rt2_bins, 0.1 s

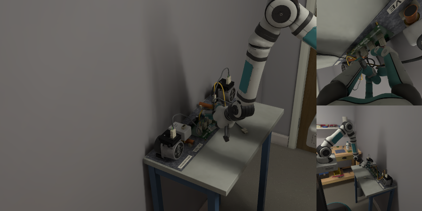R 599 29 78, 67 -33 -66, 65 -17 74, 39, tips 0 28 99, 19 -6 147, 16 22 108, -16 22 108, -23 -7 147. Base. Camera -16 1241 1010, 52 -68 -52, -82 -56 -9

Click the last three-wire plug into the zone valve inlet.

0 125 124 128 139 136 126 192 128 128 128 128 128 128 128 128 128 128 128 128 128 128 128 128 128 128
